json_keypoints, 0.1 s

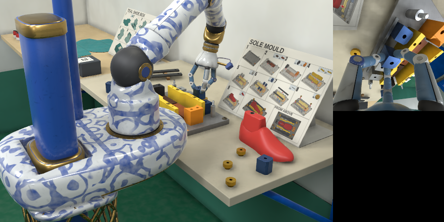R 490 293 915, -26 0 -97, -97 -1 26, 27, tips 0 -16 143, 22 9 145, -23 10 145. Base. Camera -402 -961 1487, 47 79 -40, 86 -51 -1
{"arm": {"points": [521.6, 292.3, 1030.5, 513.4, 293.1, 908.5, 467.6, 292.5, 920.7], "thumb": [0.0, -16.4, 142.8], "index": [22.0, 8.5, 145.0], "middle": [-23.3, 9.5, 145.5]}, "base": [0.0, 0.0, 0.000]}

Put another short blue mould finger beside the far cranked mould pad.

{"arm": {"points": [521.4, 291.1, 1031.9, 506.5, 292.2, 911.7, 474.8, 291.8, 920.1], "thumb": [0.0, -3.9, 136.4], "index": [-8.9, 0.3, 127.0], "middle": [9.7, -1.5, 125.5]}, "base": [0.1, -0.1, 0.000]}
